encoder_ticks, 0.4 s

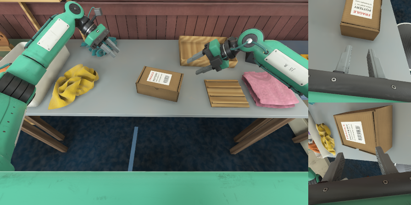R joints 62 54 -58 106 -81 62 -121, 607 -173 947, 20 69 -69, -20 -66 -72, 60. L joints 70 31 -53 62 107 -96 104, 709 186 946, -20 -68 -70, -96 27 0, 30. Torso joints 561. Base. Head 0 54. Camera 129 0 1342, 59 0 -81, 0 -100 0
2756,2663,1393,3256,1127,2754,675,60,2846,2405,1451,2758,3265,956,3234,30,561,0,0,2048,2049,2662

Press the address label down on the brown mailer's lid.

2752,2695,1411,3262,1159,2769,651,60,2846,2405,1450,2757,3265,956,3234,30,561,0,0,2048,2049,2662
